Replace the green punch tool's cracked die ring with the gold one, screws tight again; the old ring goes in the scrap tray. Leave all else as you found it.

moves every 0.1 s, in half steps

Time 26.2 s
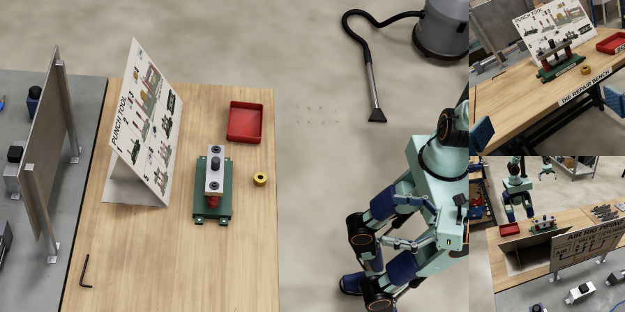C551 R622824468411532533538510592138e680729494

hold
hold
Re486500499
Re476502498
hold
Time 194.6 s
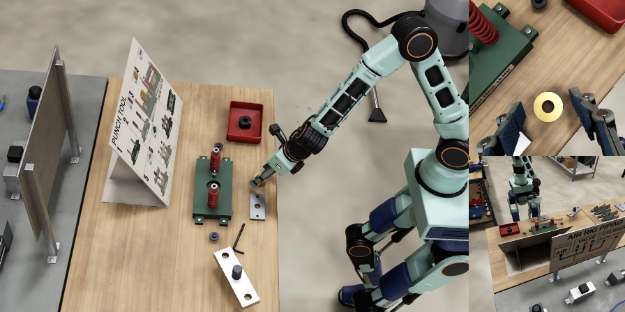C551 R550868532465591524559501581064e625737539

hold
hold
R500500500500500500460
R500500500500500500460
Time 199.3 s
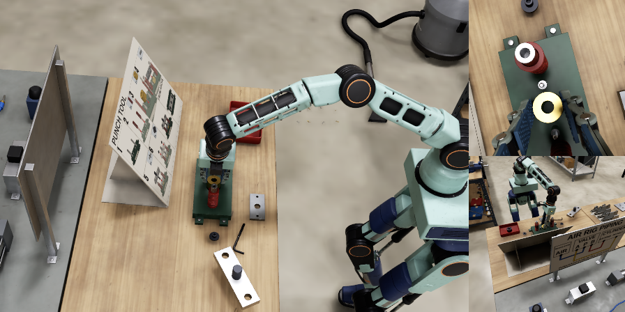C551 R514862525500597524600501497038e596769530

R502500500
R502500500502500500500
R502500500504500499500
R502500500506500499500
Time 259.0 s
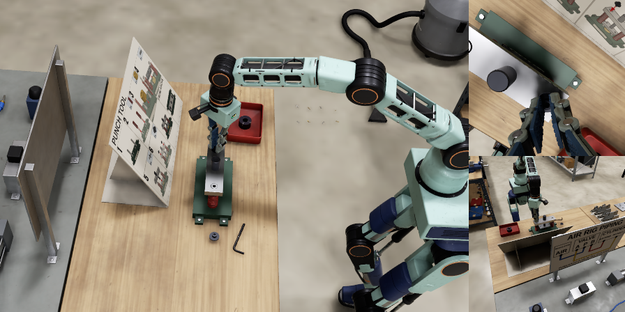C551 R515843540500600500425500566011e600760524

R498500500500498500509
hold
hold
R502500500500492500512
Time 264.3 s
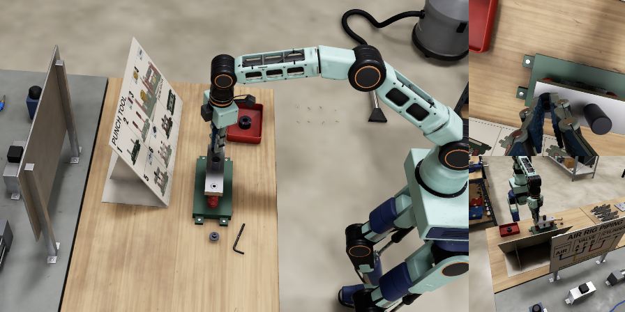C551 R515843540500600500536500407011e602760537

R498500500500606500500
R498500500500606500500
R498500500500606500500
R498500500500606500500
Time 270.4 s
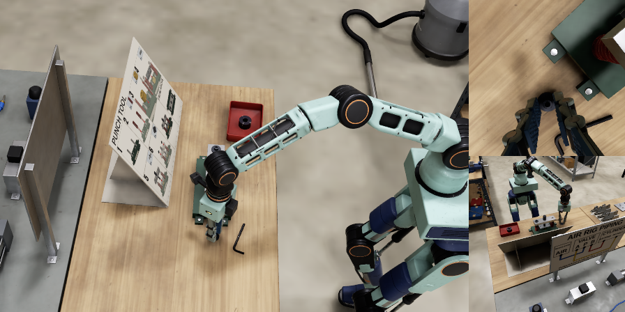C551 R515869483500600500548500588021e593774517

hold
hold
R500500500500500500479
hold
hold
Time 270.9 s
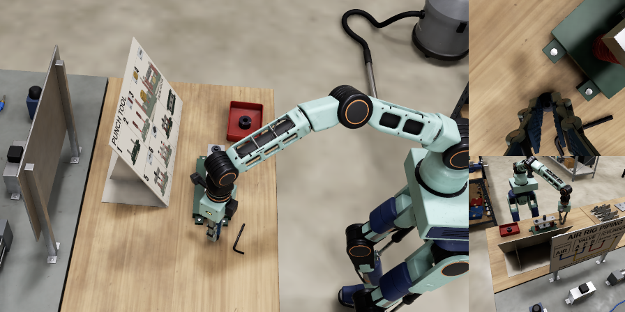C551 R515869483500600500548500588011e593775517

hold
hold
hold
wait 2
R500484500
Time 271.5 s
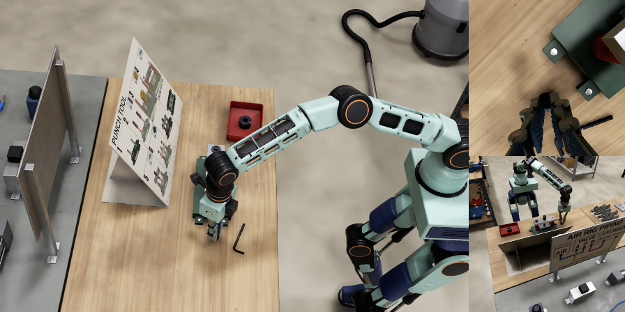C551 R515869483500600500548500588011e593775517

R500468500
R500450500500496500500
R500438500500490500500
R500418500500482500500
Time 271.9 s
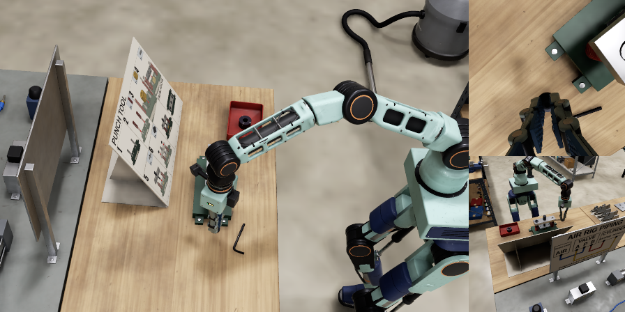C551 R515857483499600500543501590011e594771517

R500402502500474500500
R500398514500470500500
R499408533500468498500
R497440565500468498500
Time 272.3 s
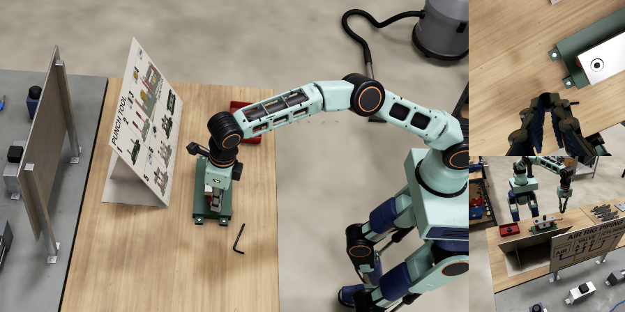C551 R515836488499600499521501598011e597765518

R492474590500470500500
R493494592500476500500
R495502578502482500500
R496514549502486500500
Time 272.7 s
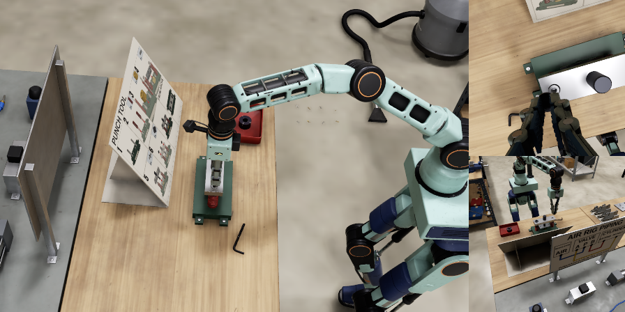C551 R514835506499600500505500600011e599762528

R496524525500492500500
R497518509
R500506502
hold
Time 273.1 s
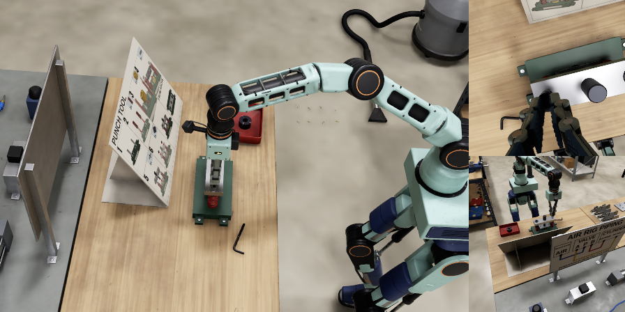C551 R513838508500600499502501600011e599763530

hold
R498508500502498500500
R498514500
R500514498
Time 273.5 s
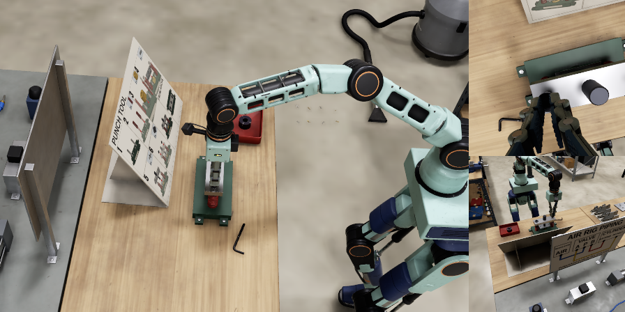C551 R513840508500600500501500600011e598764530

R500510500
R500510500
R500508500
hold
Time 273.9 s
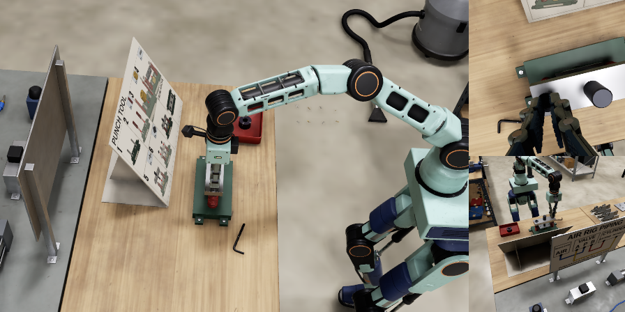C551 R513841507499600500501500600011e598764530

R500502500
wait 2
R500502500502544498500
R500502500502590500500
R500502500500606500500
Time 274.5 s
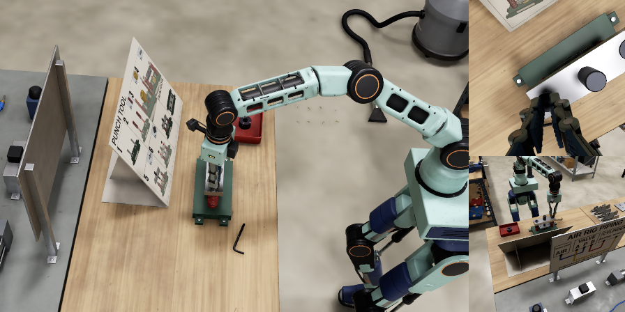C551 R513841508500600501534499594011e598764528

R500502500500606500500
R500502500500606500500
R500502500502606500500
R500502500502608500500
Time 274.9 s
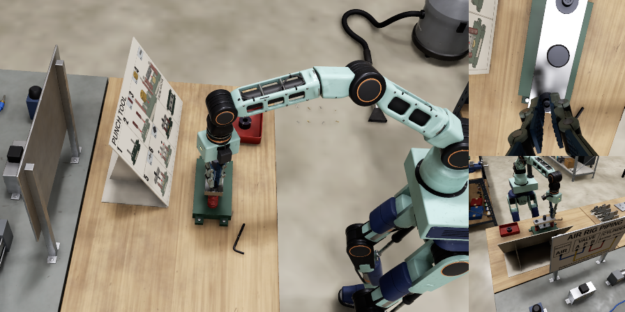C551 R513842508500600500595500532011e599762525

R498502498502606500500
R498500498500608500500
R498500498500606500500
R498500498500606502500e503496491
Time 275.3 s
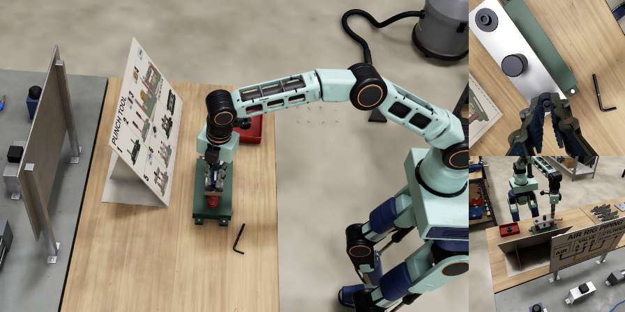C551 R514842508501600501589500454011e599761522

R498500498500608502500
R498500498500608500500
R498500498500606500500
R498500498500606502500
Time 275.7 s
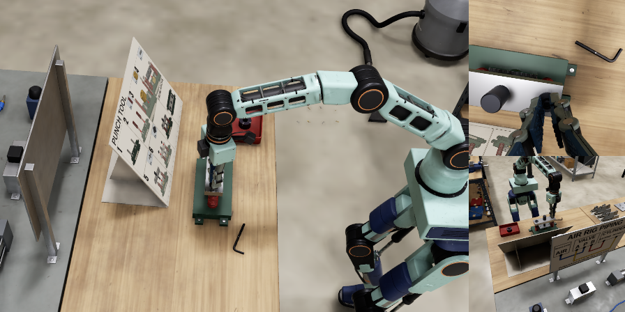C551 R514842508501600501529500404011e600761519

R498500498500608502500
R496500499500608500500
R496500499500608500500
R498500498502606502500
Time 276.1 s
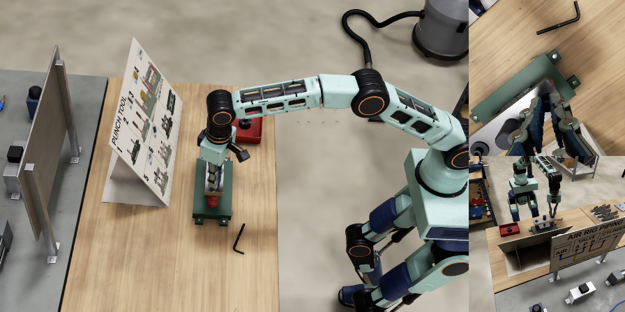C551 R514842508501600500450501413011e600761515

R498500498502606502500
R498500500500606502500
R498500500500608502500
R498500500500608500500
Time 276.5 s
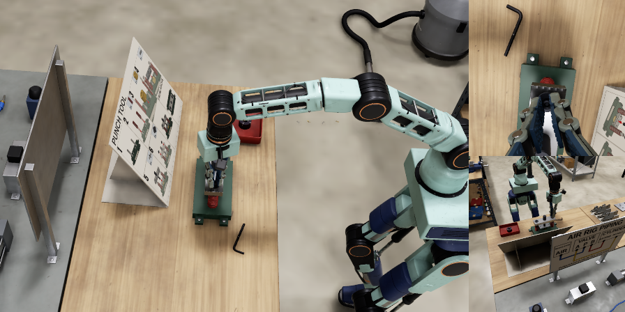C551 R514842508500600501403500476011e601760511

R498500500500606500500
R498500500500606502500
R498500500502600502500
R498500500502562500500
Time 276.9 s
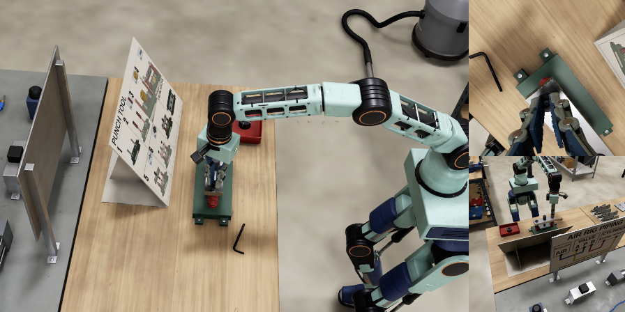C551 R514842508500600501412500548011e601761508

R498500500500522500500
hold
hold
R498500500500498500510
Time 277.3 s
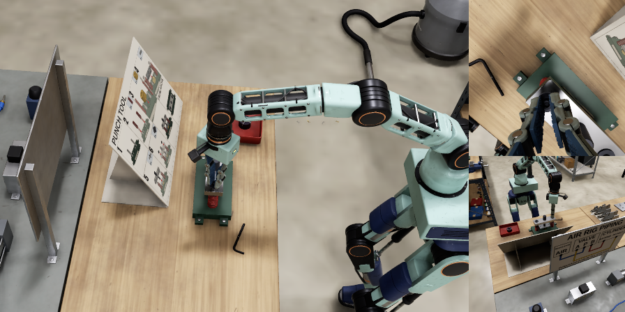C551 R514842508500600501414500551011e601761508

R498500500500498500509
hold
R502500498500500500500
R502500500500476500512
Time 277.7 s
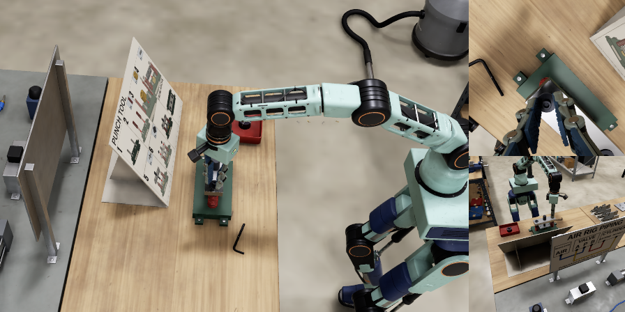C551 R513842507500600501413500549020e601761508

R500498500500432500500
R500498502500404500500
R500498500500396500500
R500498500500394500500
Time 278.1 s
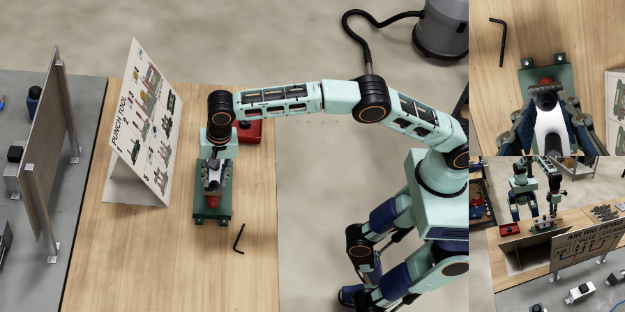C551 R513841507500600501402500481032e601761510

R500500500500394500500
R500500500500394500500
R500500500500394500500
R500500500500392500500
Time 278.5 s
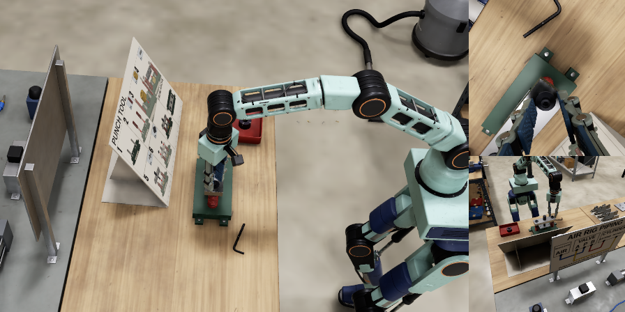C551 R513841507500600501446501416032e601760514

R500500502500392498500
R500500500500394498500
R500502500500394500500
R500500500500392500500
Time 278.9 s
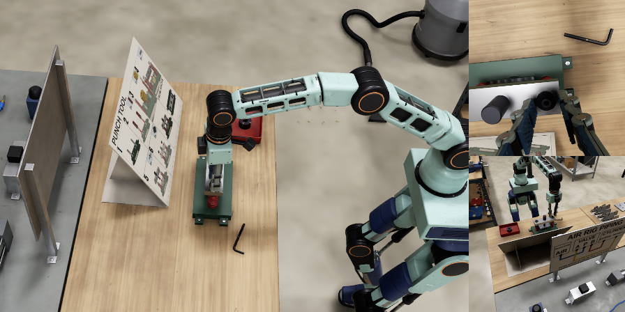C551 R513841507500600501523501403032e600761517

R500498500500394500500
R500500500500394500500
R500500500500394500500
R500500500500392500500
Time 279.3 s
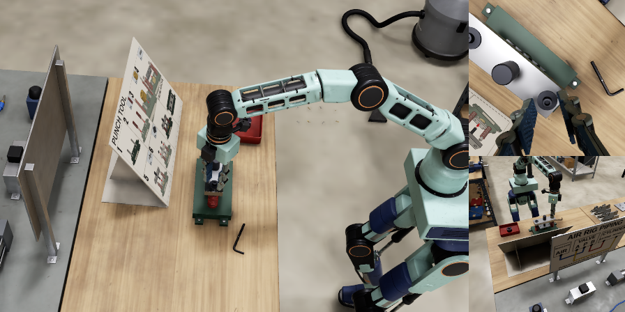C551 R513841507500600501586501449032e600761521

R500502500500392498500
R500502500500394498500
R500500500500394500500
R500498502500394500500
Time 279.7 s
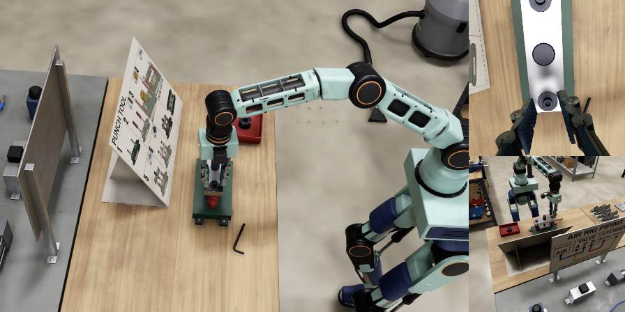C551 R513841507500600501596500527032e599762524

R500500500500392500500
R500502500500394500500
R500502500500392500500e496508523
R500502500500392500492
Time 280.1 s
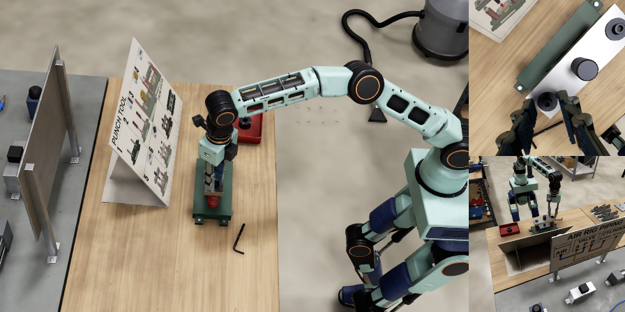C551 R513841507500600501547499588032e598763527

R500504500500394498500
R502502500500418498500
R500500500498460500500
hold
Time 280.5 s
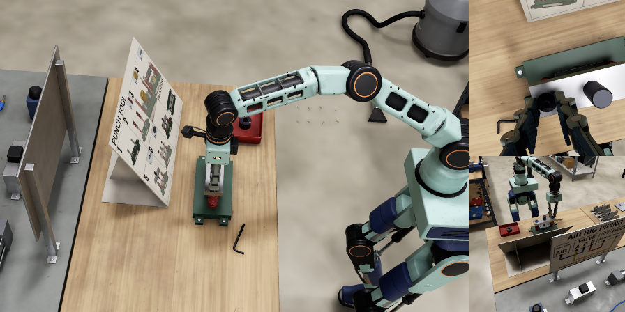C551 R513842508500600501501499600024e598765530

hold
R500500498500500500476
hold
hold
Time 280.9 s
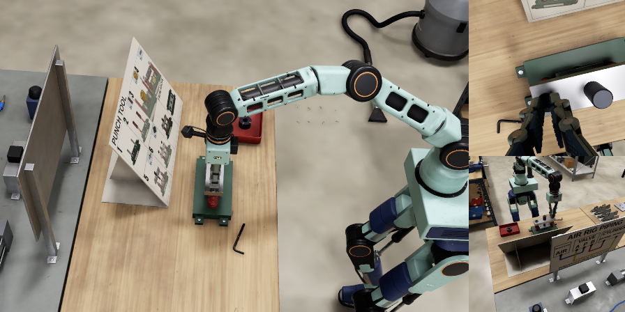C551 R513842507500600501501499600011e598765530

hold
hold
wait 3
R500500500500546500500
R500500500500590500500
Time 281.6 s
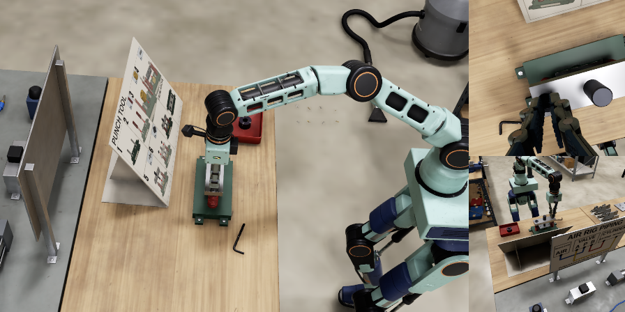C551 R513842508500600500514500599011e598765530

R500500500502606500500
R500500500502606500500
R500500500500606500500
R500500498500608500500
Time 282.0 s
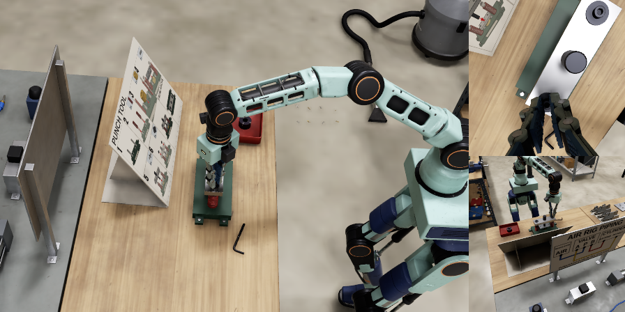C551 R513842508500600500581500559011e599763527

R500500498502608500500
R500500498502606500500
R500500498500606502500
R500500498500606502500
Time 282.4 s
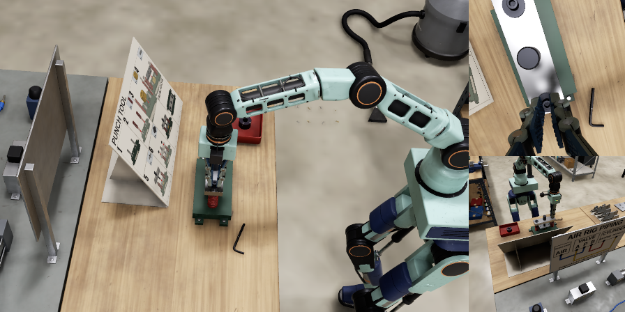C551 R514842508500600501598500482011e599762523

R498500498500606500500
R498500498500608500500
R498500498500606502500
R498500498500608502500
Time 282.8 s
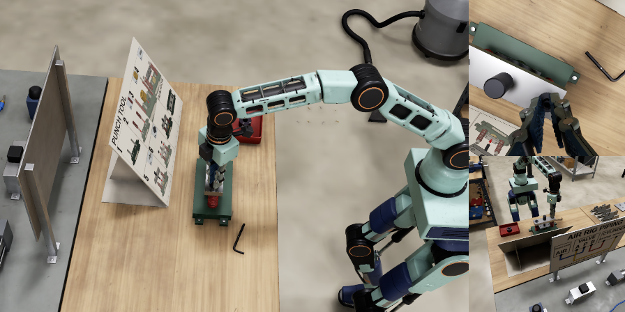C551 R514842508500600501555500417011e600761519

R498500498500606500500
R498500498500606500500
R498500498500606502500
R498500498500606502500
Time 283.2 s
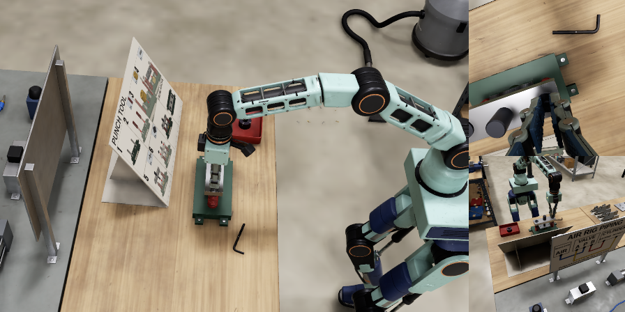C551 R514842508500600501479501402011e600760516

R498500500500608500500
R498500500500608500500
R498500500502606500500
R498500500502608500500
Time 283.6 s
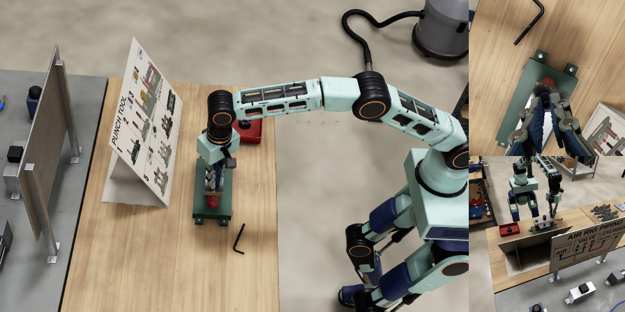C551 R514842507501600500415501448011e600761512

R498500500500608502500
R498500500500606502500
R498500500500606500500
R498500500502600500500
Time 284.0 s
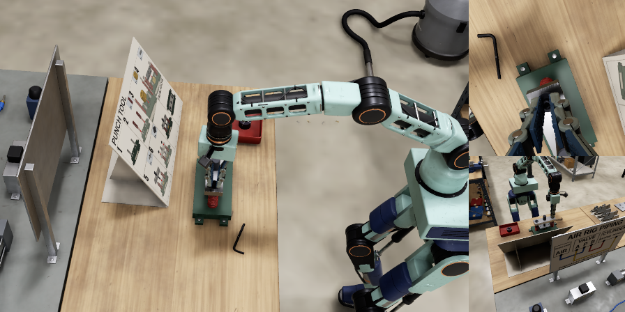C551 R514842508500600500403500525011e601761509

R498500500502564500500
hold
hold
hold
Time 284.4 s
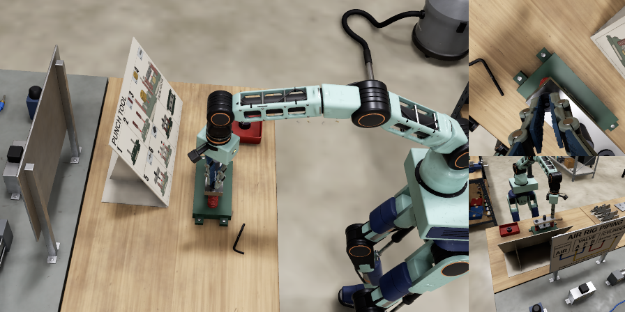C551 R513842508501600501414500551011e601762507

R500500500500500502510
R500500500500500502509
hold
hold
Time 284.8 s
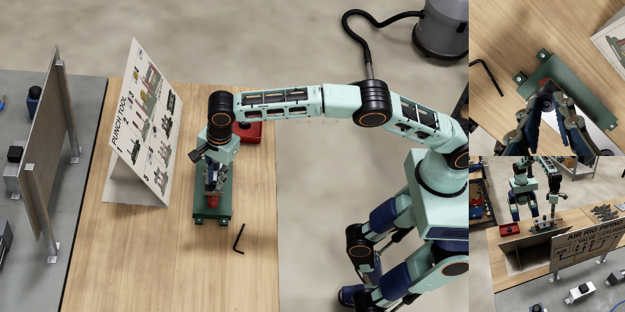C551 R513842508500600501414499551020e601761507

R500500500500474500512
R500498500500432500500
R500498502500404498500
R500498502500394498500
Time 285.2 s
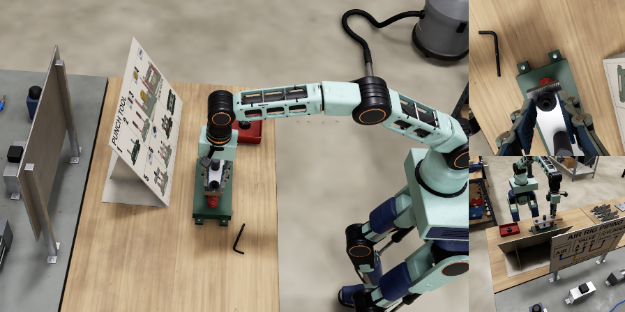C551 R513842508500600501400500501032e601761509

R500498500500394500500
R500498500500392500500
R500500500500392500500
R500502500500392500500
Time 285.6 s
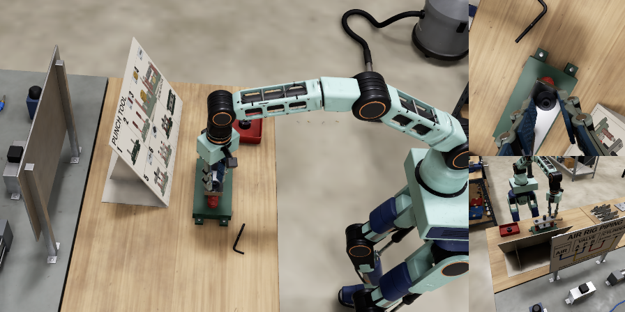C551 R513842508500600501430501428032e601760512

R500500500500394500500
R502500500500394498500
R500500500500394498500
R500500500500392500500
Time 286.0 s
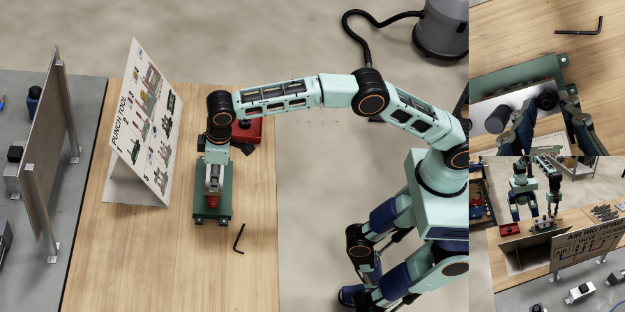C551 R513842508500600501503501400032e600761516

R500500500500394500500e498502525
R500500500500394500500
R498502502500392498500
R500500500500394498500
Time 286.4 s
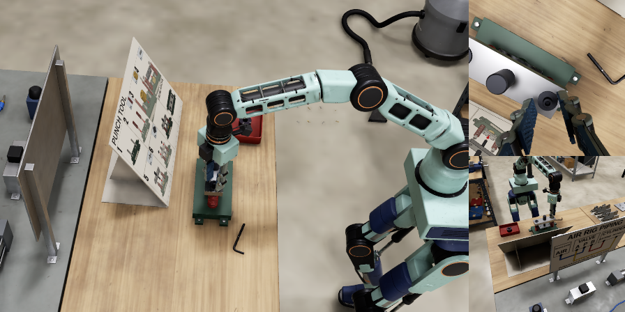C551 R513842508500600501575500434032e600761520

R500500500500394500500
R500500500498394500500
R500500500500394500500
R500502500500394500500
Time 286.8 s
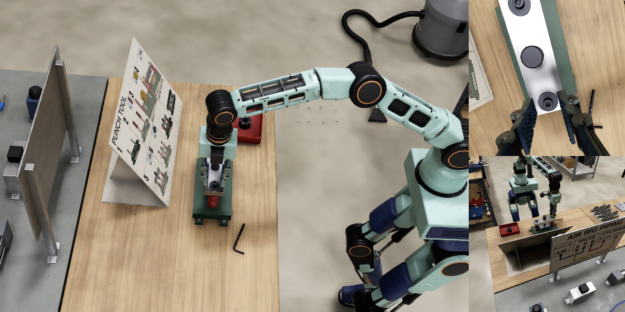C551 R513842508500600501600500507032e599762524

R502500498500392500500
R500500500500392500500
R500500500500394498500
R500502500500394498500
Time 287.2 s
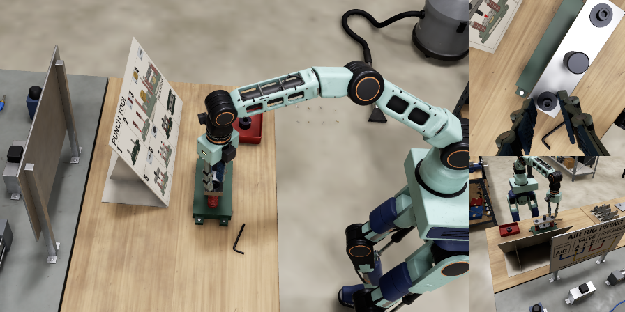C551 R513842508500600501564499577032e598763527

R500502500500392500492
R500502500500394500500
R500502502500418500500
R500502500500460500500
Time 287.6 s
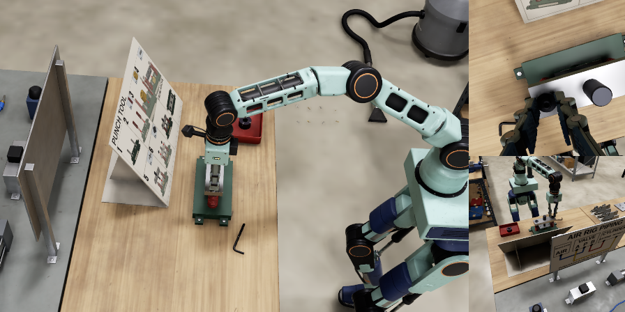C551 R513842508500600501503499600024e598765529

hold
R500500500
R500500500500500500476
hold
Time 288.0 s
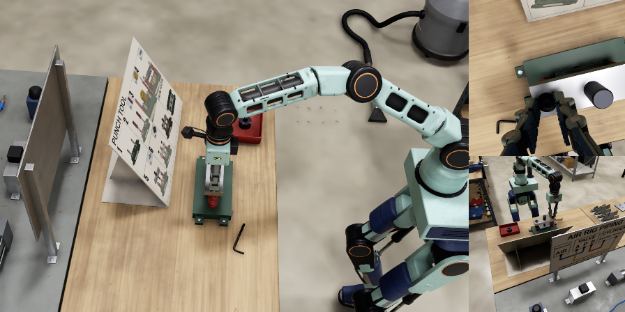C551 R513842507500600501501499600018e598765529

hold
hold
hold
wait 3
R500500500500546500500
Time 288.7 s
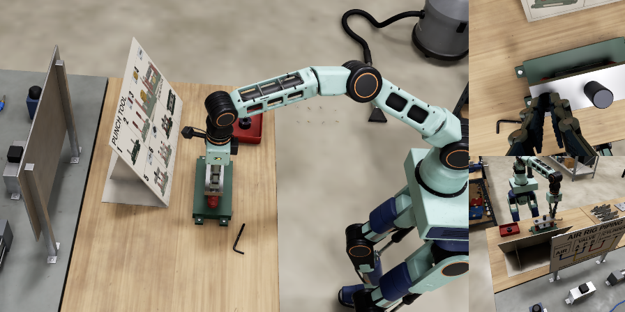C551 R513842507500600501501499600011e598765529

R500500500500590500500
R500500500500606500500
R500500500500606500500
R500500500500606502500
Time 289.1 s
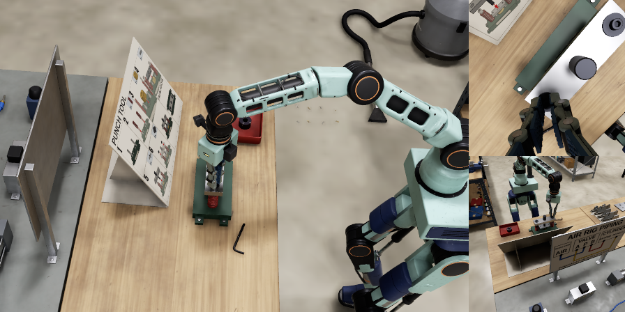C551 R513842508500600500568499574011e598763527

R500500500500606502500
R500500500500608500500
R498500500500608498500
R498500498502606500500
